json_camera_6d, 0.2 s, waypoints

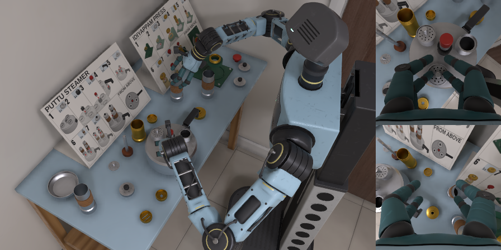R -42 -191 1497, -56 52 64, -2 -79 62, 65, tips 19 -41 131, 19 41 131, -19 41 131, -19 -41 131. L -67 77 1373, -12 3 99, 98 -16 13, 19, tips 19 18 131, 19 -17 131, -19 -18 131, -19 18 131. Base. Camera 2022, 0 -62 -79
{"right": {"position": [-0.042, -0.191, 1.497], "rotation": [-0.826, -0.336, -0.453, -0.020, -0.785, 0.619], "gripper": 0.065, "thumb": [0.019, -0.041, 0.131], "index": [0.019, 0.041, 0.131], "middle": [-0.019, 0.041, 0.131], "ring": [-0.019, -0.041, 0.131]}, "left": {"position": [-0.067, 0.077, 1.373], "rotation": [-0.162, -0.987, 0.010, 0.979, -0.160, 0.127], "gripper": 0.019, "thumb": [0.019, 0.018, 0.131], "index": [0.019, -0.017, 0.131], "middle": [-0.019, -0.018, 0.131], "ring": [-0.019, 0.018, 0.131]}, "base": [0.000, 0.000, 0.000]}

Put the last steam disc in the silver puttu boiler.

{"right": {"position": [-0.042, -0.191, 1.496], "rotation": [-0.826, -0.336, -0.453, -0.020, -0.785, 0.619], "gripper": 0.065, "thumb": [0.019, -0.041, 0.131], "index": [0.019, 0.041, 0.131], "middle": [-0.019, 0.041, 0.131], "ring": [-0.019, -0.041, 0.131]}, "left": {"position": [-0.067, 0.077, 1.372], "rotation": [-0.165, -0.986, 0.009, 0.978, -0.163, 0.130], "gripper": 0.022, "thumb": [0.019, 0.019, 0.131], "index": [0.019, -0.019, 0.131], "middle": [-0.019, -0.019, 0.131], "ring": [-0.019, 0.019, 0.131]}, "base": [0.000, 0.000, 0.000]}
